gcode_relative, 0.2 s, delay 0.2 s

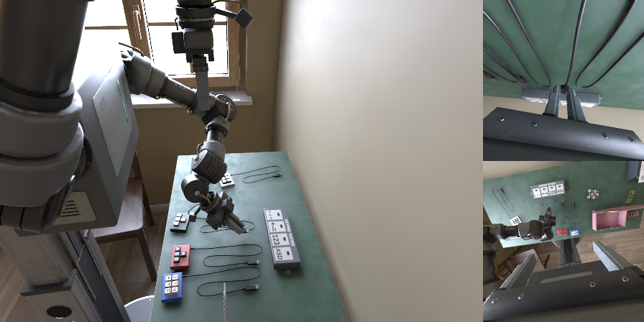R 316 -32 1372, 0 0 -100, 0 -100 0, 110. L 403 56 862, 63 -17 -76, 31 95 5, 15. Camera 305 -590 1597, 13 80 -58, 99 -16 0

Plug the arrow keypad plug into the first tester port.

T2 G91 G1 X17.2 Y12.4 Z20.3 A15.8 B-2.4 C-16.3 S0.3
